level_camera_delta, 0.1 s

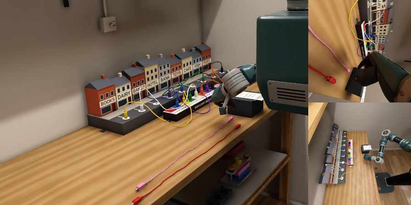R 253 486 1302, 47 71 52, -74 0 67, 13, tips 15 27 125, 15 67 125, 6 43 74, -10 40 66, -21 39 59. Base. Camera 550, -3 32 95, 100 8 0

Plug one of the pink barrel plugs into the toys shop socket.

R503513505500489500500t500500500i500500500m500500500l500501500 B500500500
